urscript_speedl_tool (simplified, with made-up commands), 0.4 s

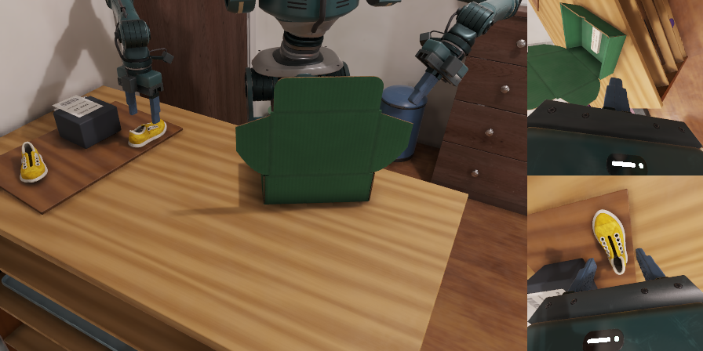R -304 574 1041, -3 100 -3, 83 1 -55, 71. L 351 472 940, -56 76 -32, 78 62 11, 0. Base. Camera 653, 1 59 80, 100 -1 0

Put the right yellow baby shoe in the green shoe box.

right: speedl(in_tool([-0.024, -0.005, 0.105, 0.00, 0.00, -0.02]), a=5)
right: rq_move(91)
left: speedl(in_tool([0.000, 0.000, 0.000, 0.00, 0.00, 0.00]), a=5)
left: rq_move(255)
set_base([0.000, 0.000, 0.000])
